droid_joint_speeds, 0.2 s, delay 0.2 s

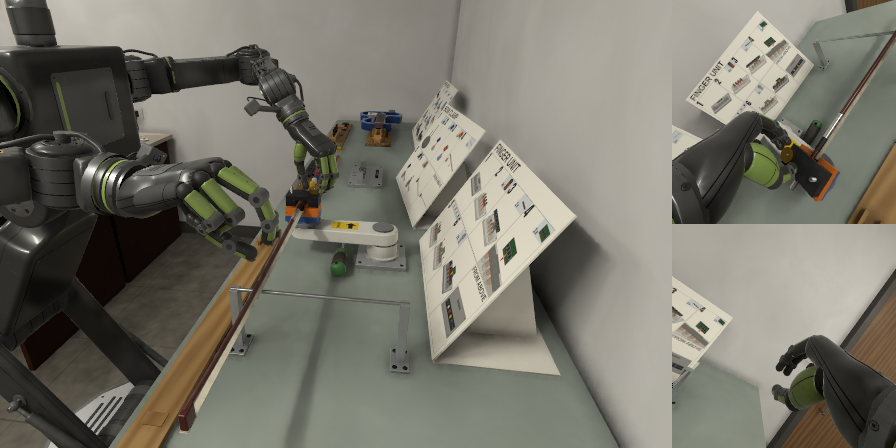R joints 103 83 -111 126 -2 -49 95, 540 -363 270, 72 -8 -69, 68 -9 72, 20, tips 15 29 124, 23 64 125, 7 65 125, -10 40 66, -22 39 59. L joints 95 42 -97 109 65 -59 50, 513 99 168, 0 0 -100, -91 42 0, 27, tips 15 -26 124, 23 -68 125, 7 -68 126, -10 -41 66, -21 -39 59. Torso joints 458. Base. Camera 673 -737 470, -12 90 -42, 99 14 1

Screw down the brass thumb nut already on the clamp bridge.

[0.01, 0.00, 0.00, 0.00, 0.01, 0.00, -0.01, 0.79, 0.000, 0.000, 0.000, 0.000, 0.000, 0.000, 0.000, 0.000, 0.000, 0.000, 0.000, 0.000, 0.000, 0.000, 0.000, -0.02, -0.61, 0.04, -0.32, 0.04, -1.30, 1.76, 0.72, 0.000, 0.000, 0.000, 0.000, 0.000, 0.000, 0.000, 0.000, 0.000, 0.000, 0.000, 0.000, 0.000, 0.000, 0.000, -0.002, 0.000, 0.000, 0.00]
